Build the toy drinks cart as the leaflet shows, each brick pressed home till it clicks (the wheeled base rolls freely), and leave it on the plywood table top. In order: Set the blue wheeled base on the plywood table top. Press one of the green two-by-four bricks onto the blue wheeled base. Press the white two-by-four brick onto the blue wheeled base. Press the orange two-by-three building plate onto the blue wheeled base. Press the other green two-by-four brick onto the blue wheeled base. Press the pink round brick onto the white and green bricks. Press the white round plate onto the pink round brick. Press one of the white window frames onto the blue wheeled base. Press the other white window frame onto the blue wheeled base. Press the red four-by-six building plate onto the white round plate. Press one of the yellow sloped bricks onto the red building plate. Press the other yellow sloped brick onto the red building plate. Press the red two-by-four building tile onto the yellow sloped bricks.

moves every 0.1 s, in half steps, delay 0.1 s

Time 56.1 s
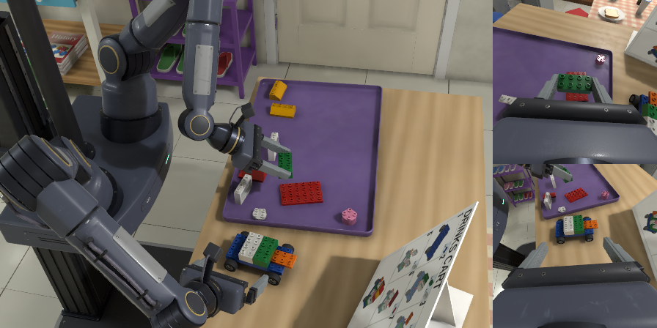C545 R476743426533557575592500460110e407656413 L503747498583556495494500400063e466654551

L438496407500526500500
L438498409500524500500
L438500407498524500500
L438502407498524500500
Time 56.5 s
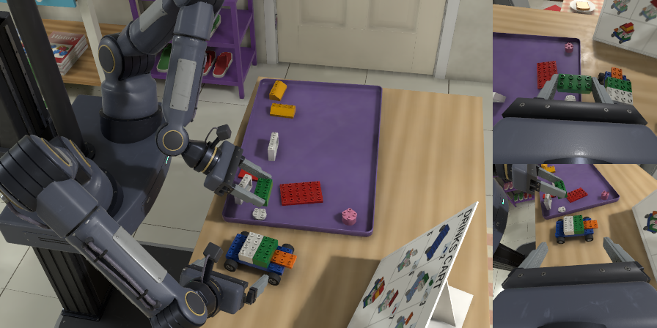C545 R476742426533557575592500460110e407656413 L490747478581556480476501403063e463656540

L439504411498522500500
L444516420500518500500
L454528433500512500500
L474538464
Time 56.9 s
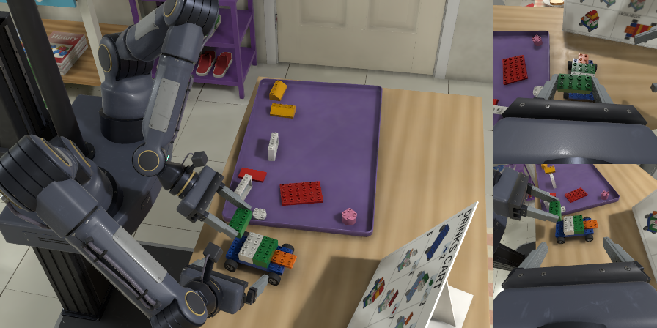C545 R476742426533557575592500460110e407656413 L478750459577556469462501407063e459660527

L490538489
L498524502
hold
hold
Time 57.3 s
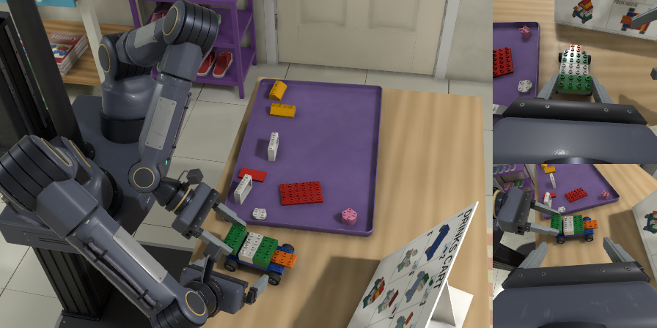C545 R476742426533557575592500460110e407656413 L475756455576556468461500408063e458666520

hold
hold
hold
L499498504
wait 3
L506504501500502498500
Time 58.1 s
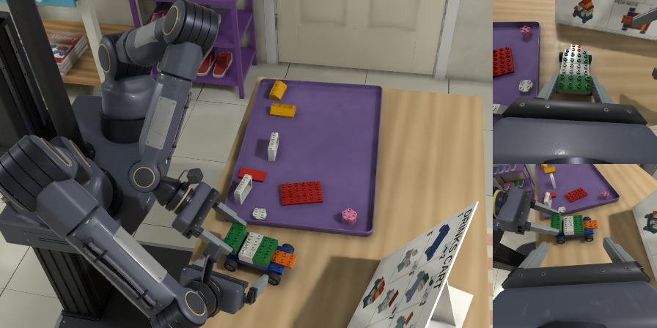C545 R476742426533557575592500460110e407656413 L476756456576556468461500408063e458666520

L510510500
L508510501498502498500
L502508500
L498508500
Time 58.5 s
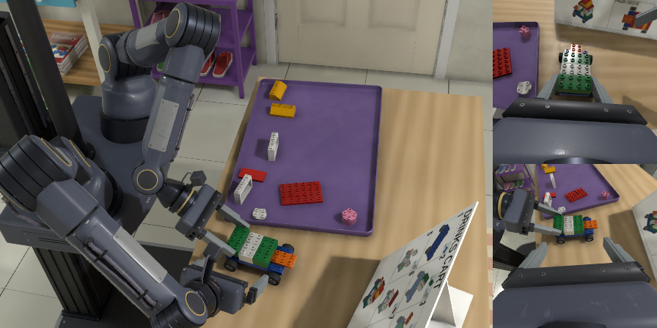C545 R476743426533557575592500460110e407656413 L477758456577555467460500408063e459667520

L498510502
L498508502500500502500
hold
hold
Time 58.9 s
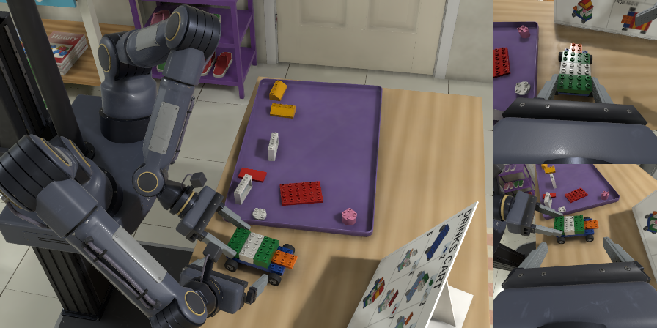C545 R476742426533557575592500460110e407656413 L477759455577554466460500408063e459668519

hold
hold
L496516503503500504500
L496524503
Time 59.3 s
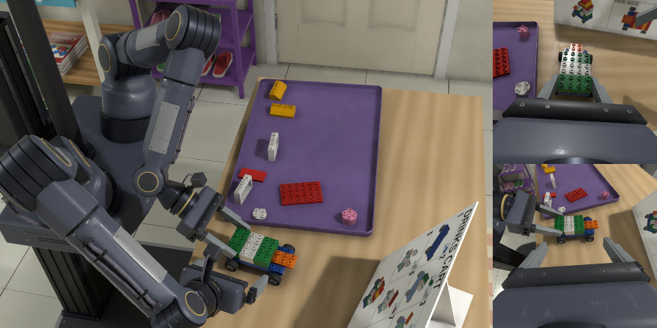C545 R476743426533557575592500460110e407656413 L478759455577554466460500408063e459668519

L497528505503500506500
L498528502503500508500
L497530505
L495528505
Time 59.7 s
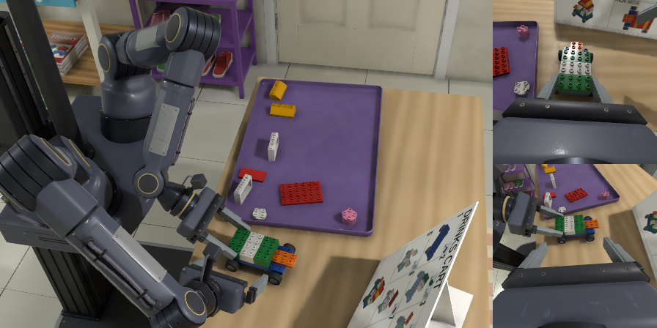C545 R476742426533557575592500460110e408657413 L478760455577554467460500408063e459669518

L495520505503502506500
L497510505
L497502505501500504500
L499494504
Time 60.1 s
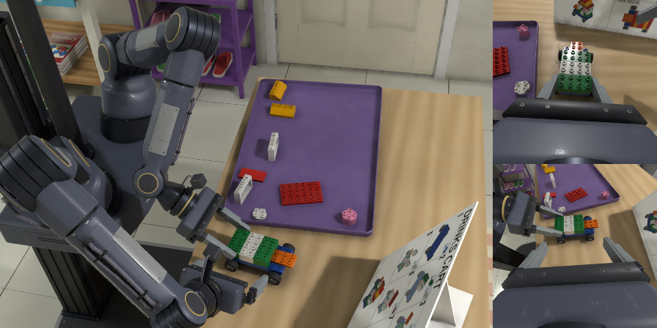C545 R476743426533557575592500460110e408657413 L477760455577555466460500408063e459669519

L498490502498500500500
L498490502
L498494502
hold
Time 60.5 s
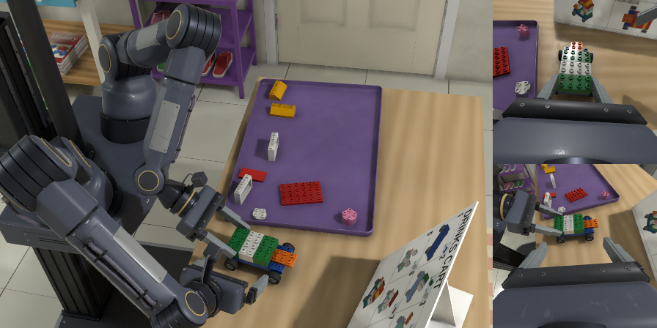C545 R476742426533557575592500460110e407656413 L477759455576555466460500408063e459668520

hold
hold
L498500502
L498504502
L498504502
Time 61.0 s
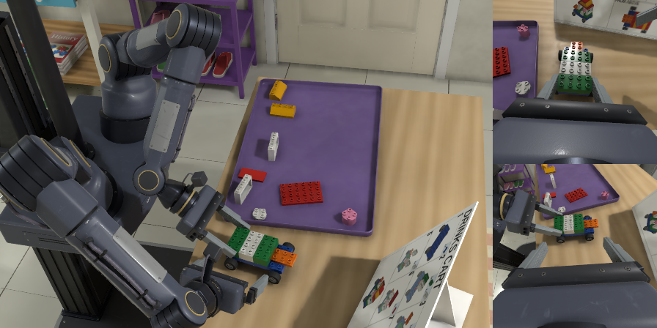C545 R476742426533557575592500460110e407656413 L477759455576555466460500408063e459668520

L498502502500500500513
hold
L498500502
hold
